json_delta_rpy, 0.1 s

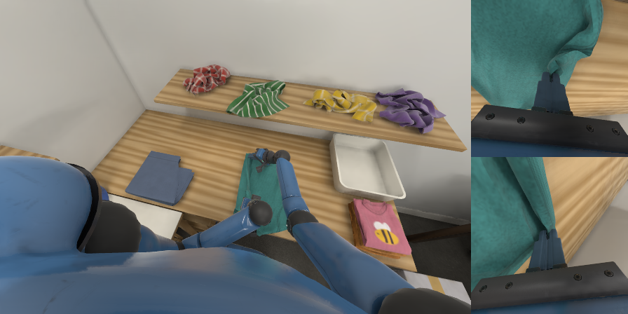R 648 59 810, 34 68 -65, 0 69 72, 3. L 354 13 855, 41 17 -90, -1 98 18, 3. Base. Camera 100 17 1576, 56 14 -82, 24 -97 0

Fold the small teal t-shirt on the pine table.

{"right": {"position": {"x": 0.3, "y": -0.5, "z": -0.2}, "rotation": {"roll": 0.3, "pitch": -0.2, "yaw": 0.0}, "grip": 0.05}, "left": {"position": {"x": 0.0, "y": -4.9, "z": -6.9}}}
